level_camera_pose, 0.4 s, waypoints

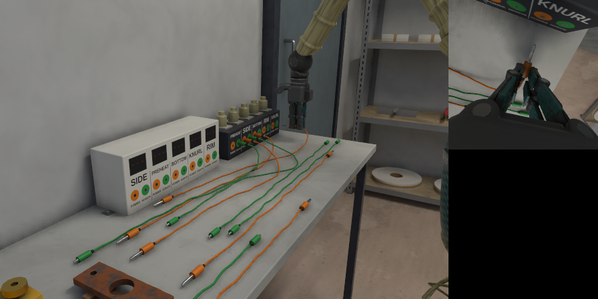R 271 368 1396, 1 100 1, 54 -1 84, 13. Camera 433, 0 32 95, 100 1 0
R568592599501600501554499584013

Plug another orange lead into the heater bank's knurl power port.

R563594602500600501554499584000
